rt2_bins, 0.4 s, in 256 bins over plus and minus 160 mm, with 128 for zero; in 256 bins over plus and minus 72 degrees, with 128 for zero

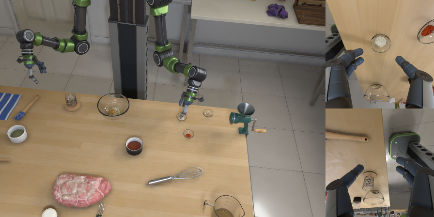R 411 -411 132, 0 26 -97, -100 0 0, 74, tips 0 -46 145, 12 44 146, -12 45 147. L 465 431 77, 2 -27 -96, 100 6 1, 73, tips 0 46 145, 12 -45 146, -12 -45 147. Base. Camera 1695 442 1412, -67 -7 -74, -15 99 5

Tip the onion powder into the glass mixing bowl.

0 128 128 128 128 128 128 105 128 128 128 128 128 128 128 128 128 128 128 127 128 128 128 105 128 128 128 128 128 128 128 128 128 128 128 128
